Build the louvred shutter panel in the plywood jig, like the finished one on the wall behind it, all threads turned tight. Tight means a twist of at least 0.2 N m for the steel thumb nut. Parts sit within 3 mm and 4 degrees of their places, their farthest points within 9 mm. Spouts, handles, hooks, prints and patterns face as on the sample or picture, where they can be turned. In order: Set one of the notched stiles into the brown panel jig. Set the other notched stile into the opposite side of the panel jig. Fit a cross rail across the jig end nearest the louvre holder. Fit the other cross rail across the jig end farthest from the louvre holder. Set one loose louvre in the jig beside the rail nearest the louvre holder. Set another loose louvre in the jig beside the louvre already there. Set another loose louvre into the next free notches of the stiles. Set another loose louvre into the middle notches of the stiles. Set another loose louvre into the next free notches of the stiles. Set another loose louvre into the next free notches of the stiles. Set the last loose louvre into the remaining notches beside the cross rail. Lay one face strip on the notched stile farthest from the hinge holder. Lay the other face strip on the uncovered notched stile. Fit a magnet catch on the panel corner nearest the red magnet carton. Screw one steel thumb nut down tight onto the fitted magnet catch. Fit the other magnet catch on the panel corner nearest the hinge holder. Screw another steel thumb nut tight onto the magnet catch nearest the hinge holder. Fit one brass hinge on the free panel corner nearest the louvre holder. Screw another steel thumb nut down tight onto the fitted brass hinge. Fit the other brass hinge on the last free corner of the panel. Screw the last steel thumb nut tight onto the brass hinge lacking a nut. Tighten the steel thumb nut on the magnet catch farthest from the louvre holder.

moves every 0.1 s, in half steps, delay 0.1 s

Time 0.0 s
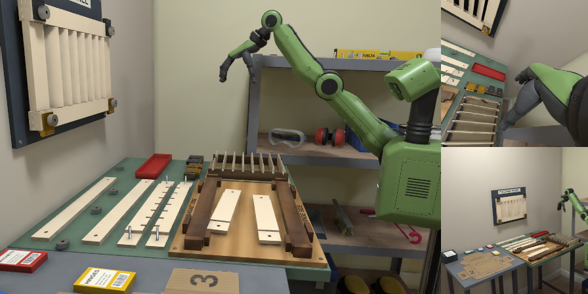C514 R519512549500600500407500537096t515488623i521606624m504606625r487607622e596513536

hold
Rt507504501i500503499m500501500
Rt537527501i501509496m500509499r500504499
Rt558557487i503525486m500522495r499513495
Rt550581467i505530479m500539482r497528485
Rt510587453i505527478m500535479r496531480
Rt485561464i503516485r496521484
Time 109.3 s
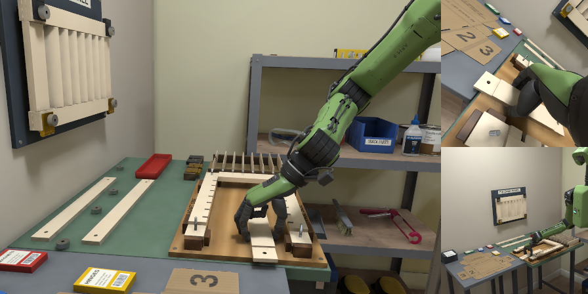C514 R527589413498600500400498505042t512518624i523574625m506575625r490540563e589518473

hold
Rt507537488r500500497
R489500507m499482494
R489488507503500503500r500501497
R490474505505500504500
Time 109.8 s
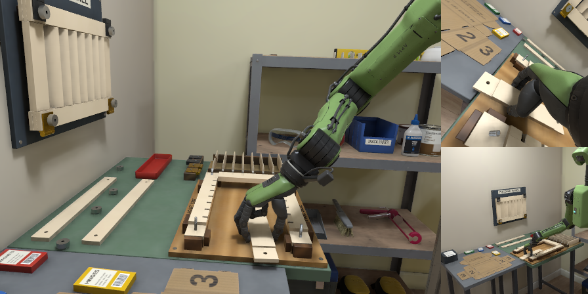C514 R527589413499600500400499505042t513518624i524574625m507575625r490540559e589518473

R491452501506502506500
R497440497508504507500r500501499
R494442494506516506500
R486452491501530504500
R482460492499536504500r500501499
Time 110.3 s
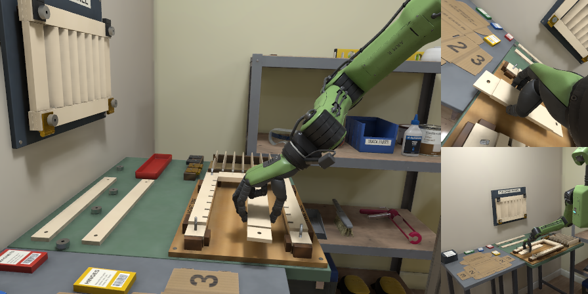C514 R524577413494600506401494513042t514518624i524574625m507575625r490542557e585515473

R480464496499536504500
R482464496499536504500
R482466496499536502500
R480468498499536502500
R476472496497536501500
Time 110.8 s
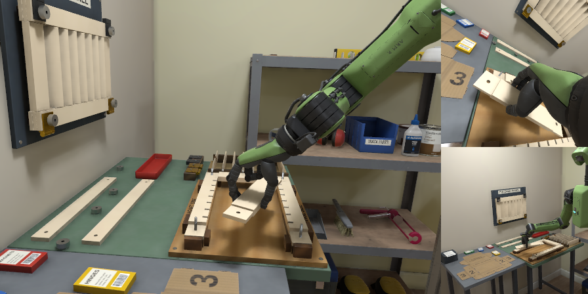C514 R519567412494600506412492546042t514518624i524574625m507575625r490543556e580518464

R476480496497536501500
R479488500498538499500
R479494500499538497500
R480498498497536497500
R480504498497536497500
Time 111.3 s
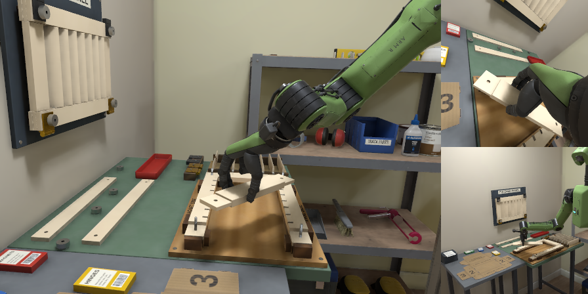C514 R513564411497600505433494574042t514518624i524574625m507575625r490543556e575520452

R482508498499536496500
R484510499500534494500
R484514499500534494500
R484516497499536496500t504537488
R484516497499536496500
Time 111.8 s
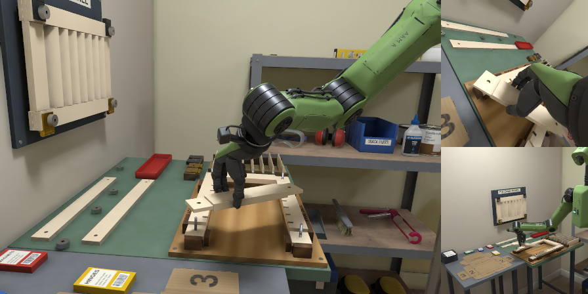C514 R508567410503600504461498592042t514518624i524574625m507575625r490543556e570520438

R486516498499536496500
R488516498502536494500
R494516498502536494500
R501514498502534494500
R504510499504528493500
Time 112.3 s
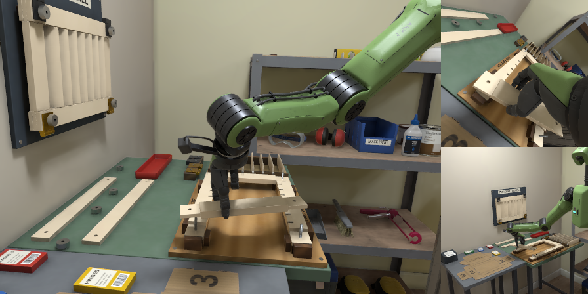C514 R506572409510600502495498600042t513518624i524574625m507575625r490543556e565515424

R508504501504520495500
hold
hold
hold
R500500500501500498500
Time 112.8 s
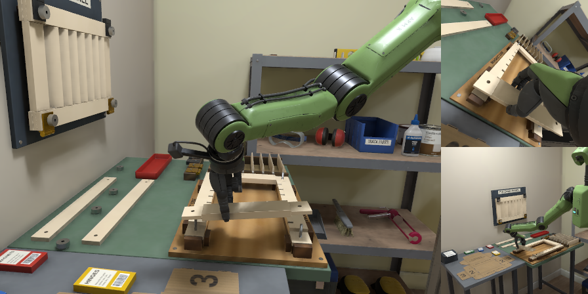C514 R507573409513599503507496600042t513518624i524574625m507575625r490543556e562512419

R500500500
R504502501
R507506504
R507508504
R505508504500500500500
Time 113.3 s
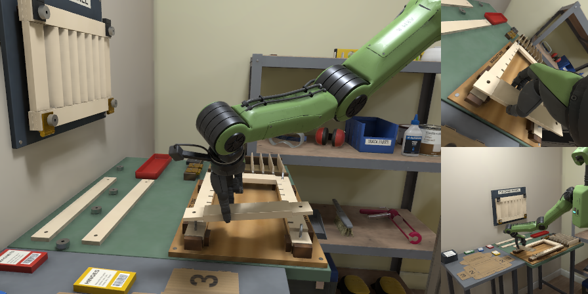C514 R508574410514599504507496600042t513518624i524574625m507575625r490543556e563513419

R504508501
R504508501
R504510501
R502510501499502502500
R503510499
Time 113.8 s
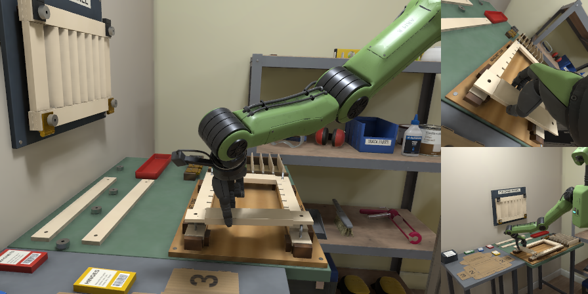C514 R508576410513599504507495600042t513518624i525574625m507575625r490543556e563513419

R500512500
R500514500
R500514500
hold
R500512500501498498500
hold
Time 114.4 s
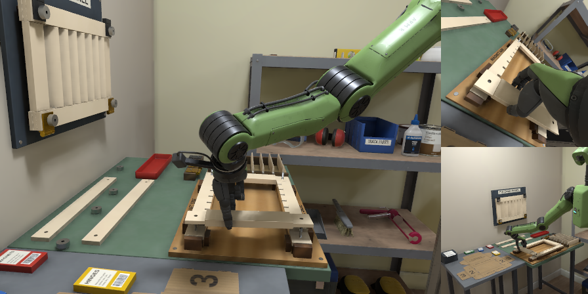C514 R508577410512599503508496600041t512518624i524574625m507575625r490543556e563513418

hold
R500516500500500500500
R500520500
R500524500498500499500
R500526500
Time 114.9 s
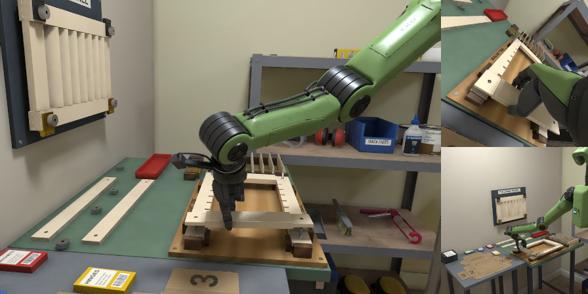C514 R508578410512599502508497600041t512518624i524574625m506575625r490543556e563513418

R500526500498502499500
R500524500t508537488
R501520498
hold
R500510500
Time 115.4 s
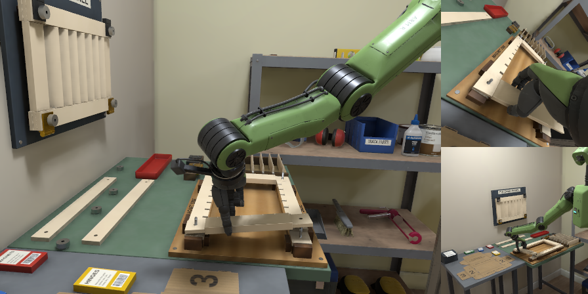C514 R508581410512599501509498600041t511518624i524574625m507575625r490543556e563512416

R500504500
R500500500
R500498500502500501500
hold
hold
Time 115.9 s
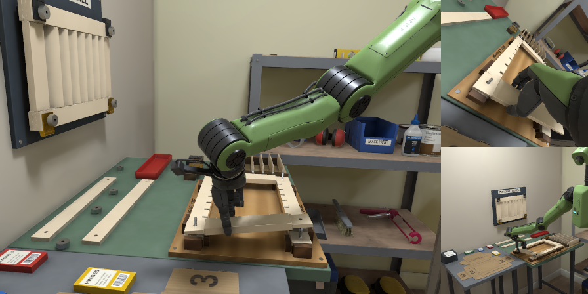C514 R508581410512599502509497600042t513518624i525574626m507575625r490543556e563513417

hold
hold
hold
R501498503
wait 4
R500500500500502500500
R500500500500504500500
R501500498500506500500
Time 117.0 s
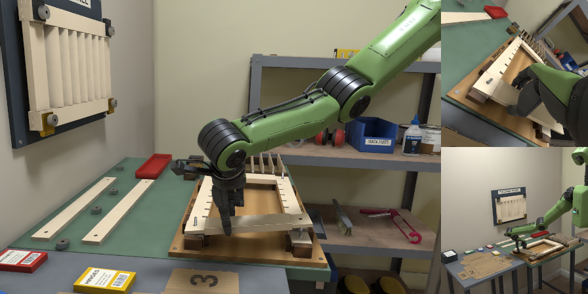C514 R508581410512599502509497600042t513518624i525574626m507575625r490543556e563513417

R501502498
R500506500
R502510501499500502500t509537488i497481495m499482495
R502514501
R502518501
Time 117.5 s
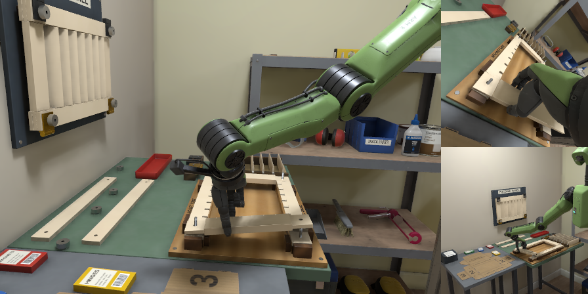C514 R508581410512599501511497599042t512518624i524574625m507575625r490543556e563512416

R502522501498500499500
R502524501
R498500499500500500500
hold
R497500501
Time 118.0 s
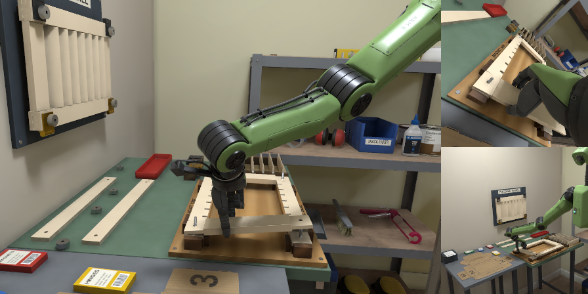C514 R508582410511599501511498599042t514518624i524574625m507575625r490543556e563512416

hold
hold
hold
hold
R502498501
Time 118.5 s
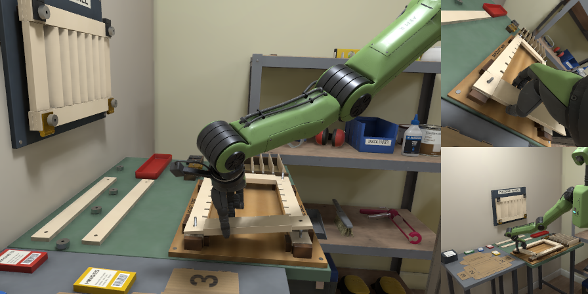C514 R508582410512599501511498599042t514518624i524574625m507575625r490543556e563512416

R504498501502500501500
hold
R501500503500500500500
R501502503t505538488
R501502503
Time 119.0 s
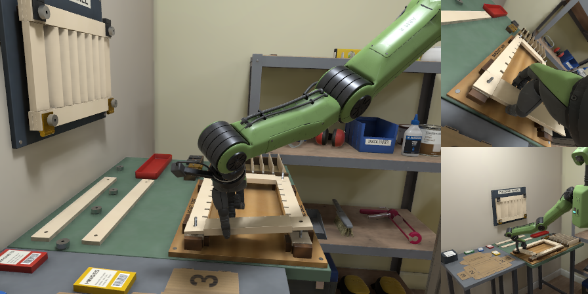C514 R508582410511599502510497599042t515518624i524574625m507575625r490543556e563513416

R501504503
R500508500500502500500
R500510500
R502510501
R502510501500500500500
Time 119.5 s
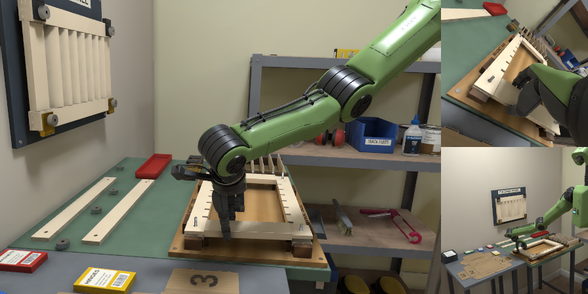C514 R508584410511599501511498599042t514518624i524574625m507575626r490543556e563513415

R502514501498500499500
R502518501
R502520501
R501516503
R498500499
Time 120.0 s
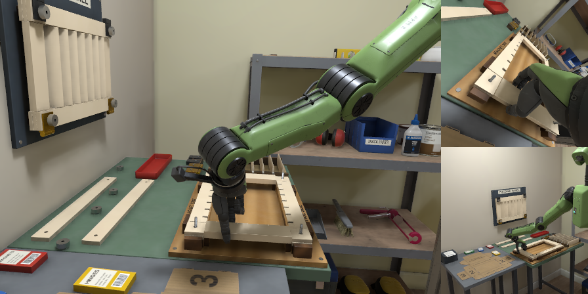C514 R508585410511599500511499599042t514518624i524574625m507575625r490543556e563512415

R500500500
hold
Rt505538488
hold
hold
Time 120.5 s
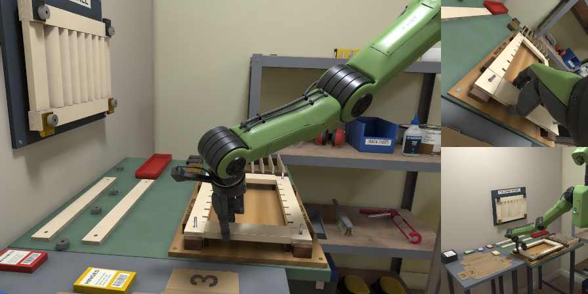C514 R508585410511599500511499599042t514518624i524574625m507575626r490543556e563512415

Rt503531492i499485497m499486496
Rt501512498i499494499m499495499
R501502503t500499500i500501500m500501500
Rt500498500i500502500m500502500
R502502501t500498500i500503500m500503500
Rt500497500i500504500m500504500
Rt501493500i500507500m500506500r500498504
Rt501496500i500505500r500499505
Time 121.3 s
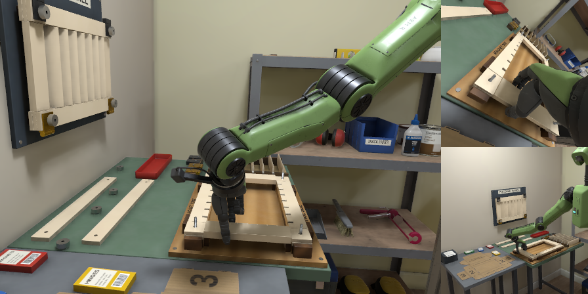C514 R508585410511599500511498599049t514514624i524578625m507578626r490543556e563512415

Rt501499500r500499506
Rr500499506
hold
Rt500501500r500499503
hold
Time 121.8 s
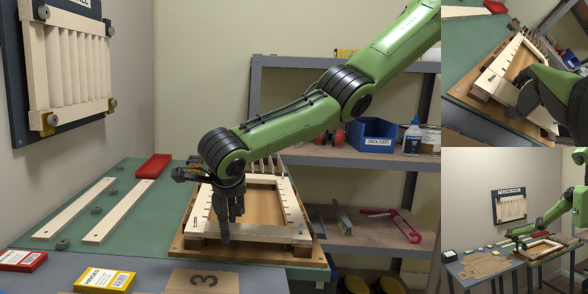C514 R508585410511599500511498599057t515510624i524582625m507583626r490541564e563512415

Rr500500501
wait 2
R500488500502500501500
R500476500502498501500
R498462499502492501500
R496454499502484501500
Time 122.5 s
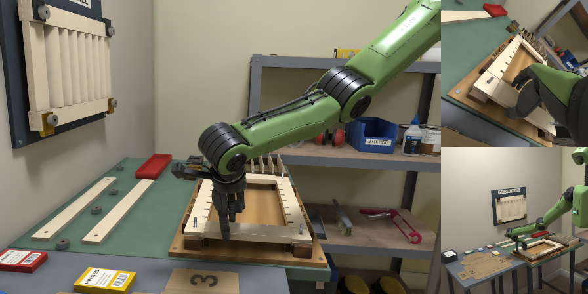C514 R508582410511599502510497600057t515511624i524582625m507583626r490540566e563513416

R497458501499476502500
R500468500497470501500
R502474501497466501500
R502476501499466504500
R504480499499474502500
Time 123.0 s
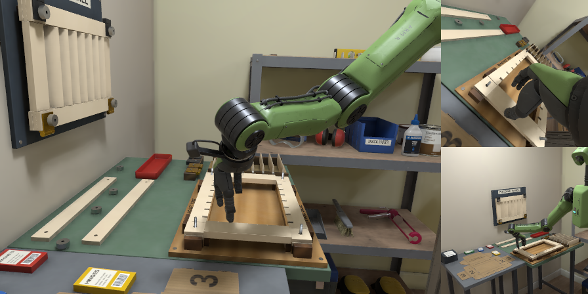C514 R508572410508600503484498599057t515511624i524582625m507583626r490540566e567517427

R504484499500482500500
R503492499500490500500
R503498499
hold
hold
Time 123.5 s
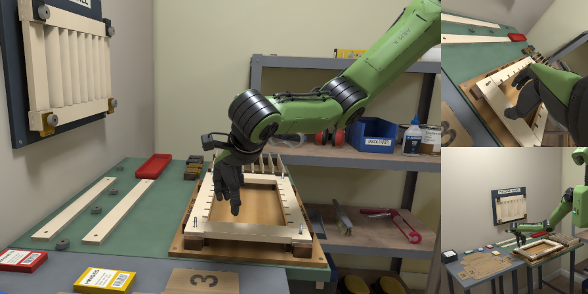C514 R509569410507600504472498596057t515511624i524582625m507583626r490540566e568519432

R500500500
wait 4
B496500505
B484500519
R503498499 B470499537
R506496502 B462498548
B462498547
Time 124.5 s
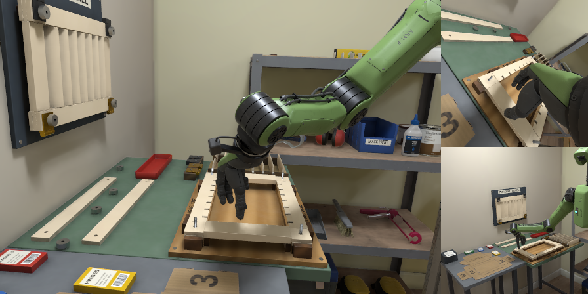C514 R512570406507600505467498594057t515511624i524582625m507583626r490540566e571519432

B472499533
B487500513
R493506496 B493500491
B489500471
B480501454
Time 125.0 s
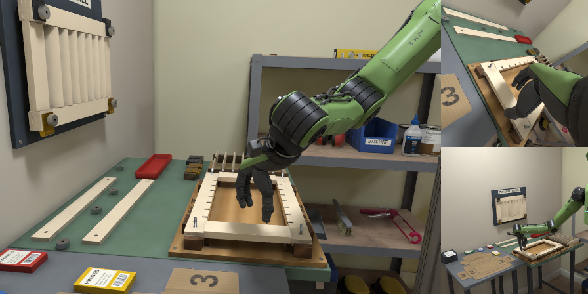C514 R521569403506600505458498591057t515511624i524582625m507583626r490540566e577519434

R505494512 B475501443
B472501441
B475501446
B481501459
B490500477
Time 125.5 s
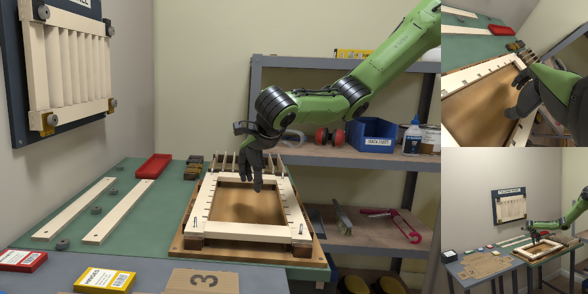C514 R525569446507600504477498597057t515511624i524582625m507583626r490540566e585519465

hold
R499500496
hold
hold
hold
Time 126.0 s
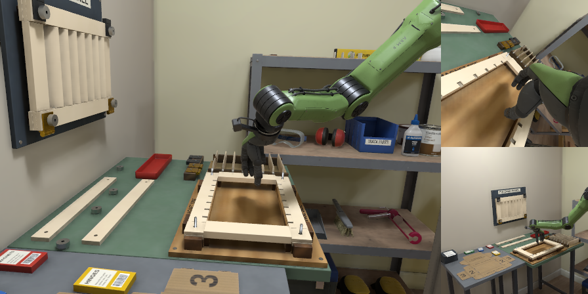C514 R526569453508600503481498598057t515511624i524582625m507583626r490540566e588519471

hold
hold
hold
R493494521503496505500t500509500i500492500m499491499
R487490548508490509500t500512500i500488500m499487499
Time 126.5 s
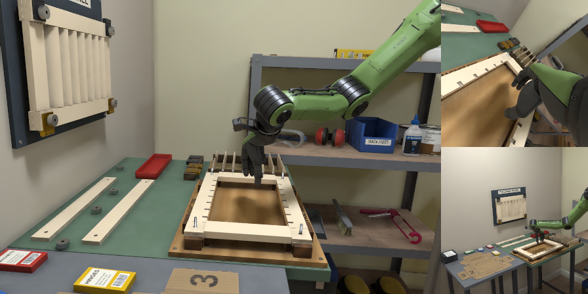C514 R526569454508600503481498598057t515511624i524582625m507583626r490540566e588519470

R485492573513484513500t500512500i500488500m500487500
R486496590517478514500t500510500i500488500m500488500
R486498596519474512500t500509500i500488500m500488500
R486500594519474512500t500510500i500494500m500495500
R485500592519474514500t500506500i500494500m500495500
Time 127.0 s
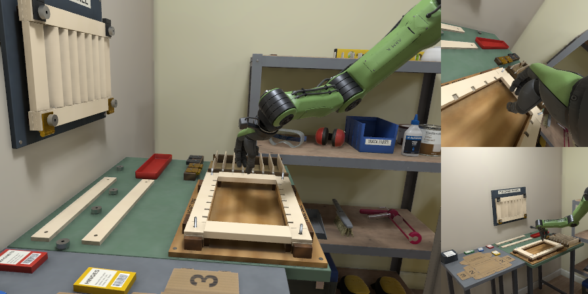C514 R522568474495599516466483592022t515527624i524564626m506564625r490540566e590516489

R485500592517472514500t500504500m500497500
R483502591517472512500t500502499i500498499m500498499
R482502595516470509500t501511497i499494498m500495498r500500498
R480502594514470509500t500502500i500498500m500499500r500499500
R478502596513470506500t501507498i499496499m500496499r500500499
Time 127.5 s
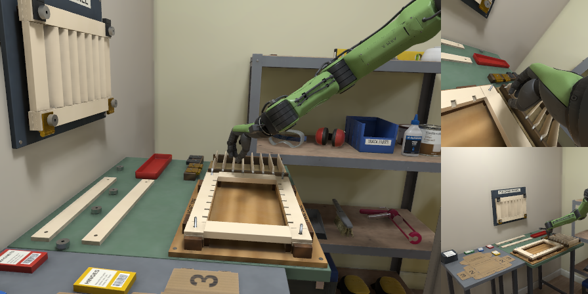C514 R517568500478593529446464576007t515536623i524558625m506558624r490540566e594504511

R475502597510470501500t501511496i499494498m500494498r500500497
R473500596509472499500t500497501i500502501m500502501r500500501
R471500596506472496500r500500502
R471500591503474490500
R475504578500474487500i500502500
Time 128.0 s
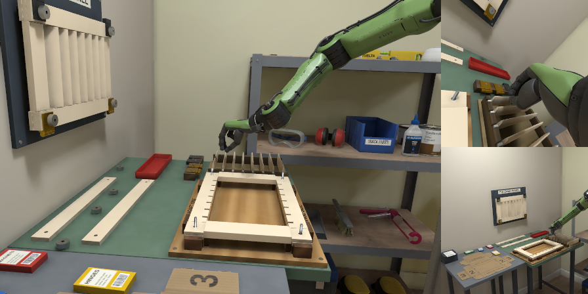C514 R510568526470591529428458555003t516539623i523556625m506557625r490540565e592486522

R481508559494474486500
R490510539491472482500
R496514524491472482500
R501516517490472484500
R506516514488470484500
